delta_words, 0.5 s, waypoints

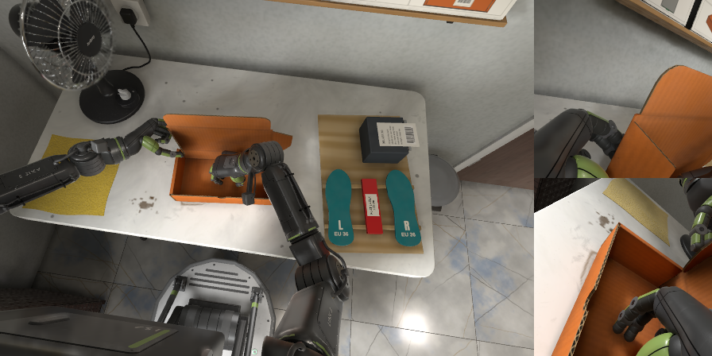R -102 792 286, -1 100 1, -98 -1 22, 37, tips 17 20 124, 24 72 125, 6 72 125, -10 41 63, -22 39 57. L -220 684 357, 88 46 -10, -18 14 -97, 40, tips 15 -14 125, 24 -70 126, 7 -69 126, -9 -41 66, -22 -39 59. Base. Camera 809, 1 94 35, 100 -1 0

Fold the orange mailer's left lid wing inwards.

R right 1 down 8 near 1 tipaway 0 close 2t497501500i500500500m500500500r500500500l500500500 L right 3 down 1 away 1 tipaway 0 close 11t499499500i500508500m500511500r500500499l500500500 B500500500
